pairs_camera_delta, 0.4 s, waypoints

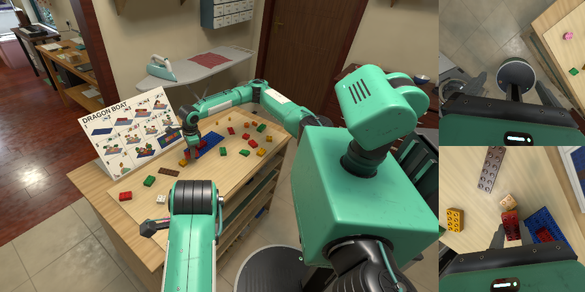R -130 32 1072, -3 77 64, -39 -60 70, 30. L -48 254 533, -2 76 65, 0 -65 76, 110. Base. Camera 792, 3 -76 -65

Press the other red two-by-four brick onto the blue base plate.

R: position x=+60 y=-85 z=+101 rotation rx=+0.6 ry=-17.3 rz=-14.6 grip=-9 | L: position x=+0 y=+0 z=+0
